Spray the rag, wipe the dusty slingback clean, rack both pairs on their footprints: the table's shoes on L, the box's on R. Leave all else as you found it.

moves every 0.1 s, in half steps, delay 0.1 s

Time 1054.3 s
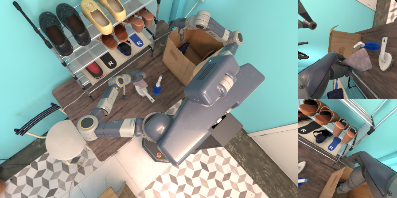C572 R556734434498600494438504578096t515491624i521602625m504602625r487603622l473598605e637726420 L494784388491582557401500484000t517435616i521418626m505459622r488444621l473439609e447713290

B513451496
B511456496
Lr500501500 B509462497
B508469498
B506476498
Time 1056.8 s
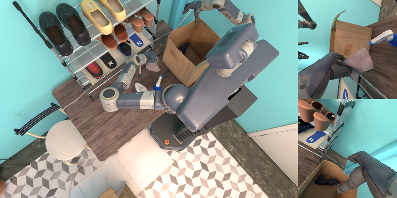C572 R573734457498600494439504579096t515491624i521602625m504602625r487603622l473598605e655726443 L511784412492582557401500486000t517435616i520418626m505459622r488443621l473439609e463713315

hold
Lr500501500
hold
hold
Lr500499500
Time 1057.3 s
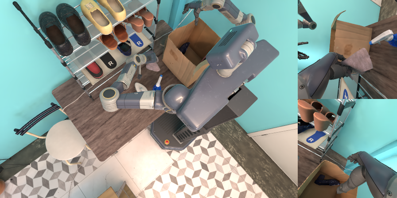C572 R573734457498600494439504579096t515491624i521602625m504602625r487603622l473598605e655726443 L511784412492582557401500486000t517435616i520418626m505459622r488443621l473439609e463713315

hold
hold
Lr500501500
hold
hold
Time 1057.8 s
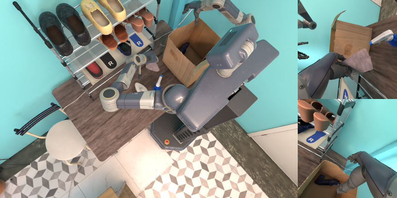C572 R573734457498600494439504579096t515491624i521602625m504602625r487603622l473598605e655726443 L511784412492582557401500486000t517435616i520418626m505459622r488443621l473439609e463713315

Lr500499500
hold
hold
Lr500501500
hold
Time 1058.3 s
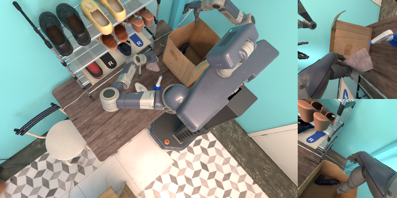C572 R573734457498600494439504579096t515491624i521602625m504602625r487603622l473598605e655726443 L511784412492582557401500486000t517435616i520418626m505459622r488442621l473439609e463713315

hold
Lr500499500
R501504494499500497500
R504516489495502493500e504486502
R506530481490504485500e507470504 Lr500501500
